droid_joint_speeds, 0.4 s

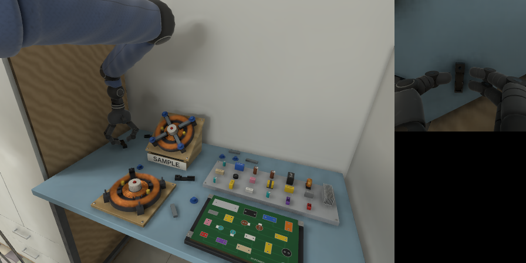R joints 90 -5 -120 78 -62 6 21, 740 168 28, 0 0 -100, -89 45 0, 33, tips 0 -29 159, 15 27 160, -15 27 161. Torso joints 849. Base. Camera 87 -696 583, 76 48 -44, 54 -84 1

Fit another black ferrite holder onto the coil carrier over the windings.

[0.00, 0.00, 0.00, 0.00, 0.00, 0.00, 0.00, 0.78, 0.000, 0.000, 0.000, 0.000, 0.000, 0.000, 0.000, 0.000, 0.000, 0.000, 0.000, 0.000, 0.000]
